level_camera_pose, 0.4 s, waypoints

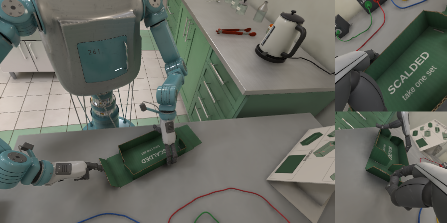R -196 653 257, 10 99 9, 96 -12 25, 0, tips 33 78 95, 29 109 121, 5 40 64. L 68 671 416, -12 99 9, -40 -13 90, 96, tips 17 37 106, 22 -129 107, 4 -130 109. Base. Camera 695, 10 74 67, 99 -14 0
R451663314510599509596488525000t500500500i500500500m500500500 L517668354488599509460487590096t500500500i500500500m500500500 B500500500

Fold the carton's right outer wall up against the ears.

R452664315509599510596489526000t501500500i501509496m500501500 L518669355489599507458489590096t503491506i499500501
